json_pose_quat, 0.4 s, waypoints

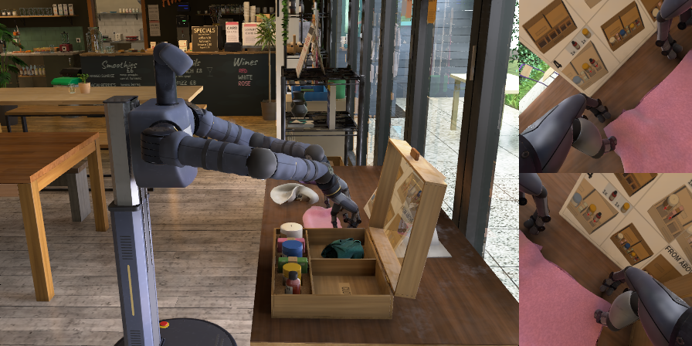R 655 -66 24, -12 -2 -99, 98 14 -12, 34, tips 15 22 124, 24 71 126, 6 71 125, -10 40 66, -21 39 60. L 646 141 22, -10 1 -99, -99 10 11, 34, tips 15 -22 124, 24 -71 125, 6 -71 125, -10 -40 66, -21 -39 60. Base. Camera 470 -1740 743, -6 95 -30, 100 6 -2
{"right": {"position": [0.655, -0.066, 0.024], "rotation": [0.041, -0.653, -0.754, 0.046], "gripper": 0.034, "thumb": [0.015, 0.022, 0.124], "index": [0.024, 0.071, 0.126], "middle": [0.006, 0.071, 0.125], "ring": [-0.010, 0.040, 0.066], "little": [-0.021, 0.039, 0.060]}, "left": {"position": [0.646, 0.141, 0.022], "rotation": [0.035, 0.670, -0.740, -0.040], "gripper": 0.034, "thumb": [0.015, -0.022, 0.124], "index": [0.024, -0.071, 0.125], "middle": [0.006, -0.071, 0.125], "ring": [-0.010, -0.040, 0.066], "little": [-0.021, -0.039, 0.060]}, "base": [0.000, 0.000, 0.000]}

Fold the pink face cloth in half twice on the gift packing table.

{"right": {"position": [0.655, -0.065, 0.020], "middle": [0.006, 0.072, 0.125], "ring": [-0.010, 0.040, 0.065], "little": [-0.022, 0.039, 0.060]}, "left": {"position": [0.646, 0.141, 0.018], "rotation": [0.034, 0.670, -0.740, -0.040], "thumb": [0.015, -0.023, 0.124], "index": [0.024, -0.072, 0.125], "little": [-0.021, -0.039, 0.059]}}
